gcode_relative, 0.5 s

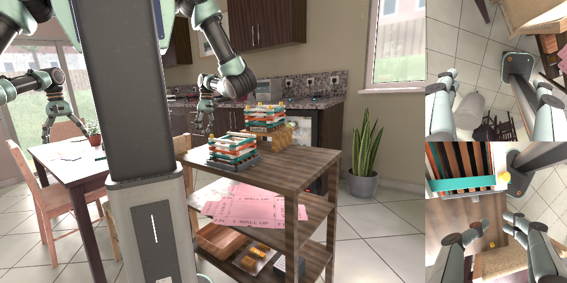R 316 -283 155, -11 17 -98, -44 87 20, 22, tips 0 -20 146, 12 20 149, -12 19 147. L 260 299 221, 0 0 -100, 0 -100 0, 126, tips 0 75 145, 12 -74 147, -12 -74 147. Base. Camera -769 -44 385, 94 -24 -26, -27 -96 -9

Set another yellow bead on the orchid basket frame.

T1 G91 G1 X94.0 Y46.1 Z-39.4 A-5.3 B-2.7 C-6.5 S22.7
T2 G91 G1 X0.4 Y0.7 Z-0.3
